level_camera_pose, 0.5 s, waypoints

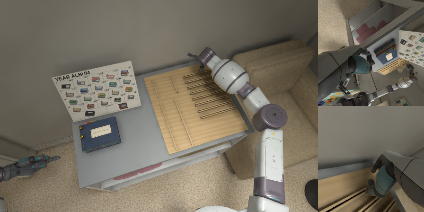R 297 1039 812, 0 100 0, 49 1 87, 15, tips 24 33 134, 26 83 135, 8 54 93. L -528 906 169, 94 -18 29, -17 -98 -5, 0, tips 44 -96 117, 40 -136 150, 8 -50 80. Base. Camera 1080, 0 90 44, 100 0 0
R574760453500600500549501587015t500500500i500500500m500500500 L368727292594482529483402495000t500500500i500500500m500500500 B500500500

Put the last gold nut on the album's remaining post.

R591762468501600501561499580015 Lt500499500
